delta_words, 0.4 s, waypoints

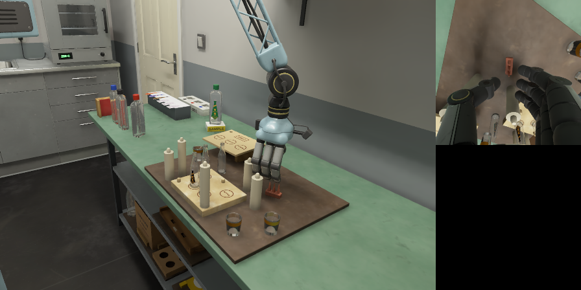R 177 449 842, -1 100 -1, -51 -1 -86, 31, tips 0 -28 176, 30 27 178, 0 27 178, -30 26 178. Base. Camera 550, 1 40 92, 100 -2 0

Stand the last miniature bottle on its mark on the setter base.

R right 11 down 64 near 8 ccw 1 open 1t500500500i500500500m500500500r500499500 B500500500
